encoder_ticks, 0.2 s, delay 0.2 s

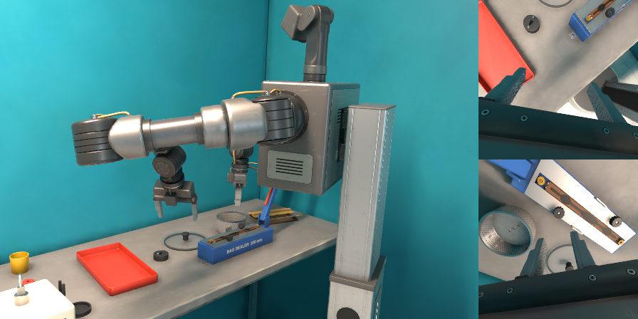R joints 85 44 -108 124 -72 -15 138, 404 -270 171, 2 4 -100, -49 87 3, 38. L joints 80 39 -94 131 -62 -21 -76, 413 123 231, 15 -41 -90, -95 -32 0, 97. Torso joints 834. Base. Camera -288 1141 656, 43 -88 -20, -89 -45 4
3015,2548,820,3459,1234,1874,3624,38,2961,2490,978,3539,1346,1815,1179,97,834,0,0,2048

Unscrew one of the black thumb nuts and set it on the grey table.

2943,2524,803,3442,1238,1805,3822,38,2960,2491,977,3538,1348,1815,1177,97,834,0,0,2048
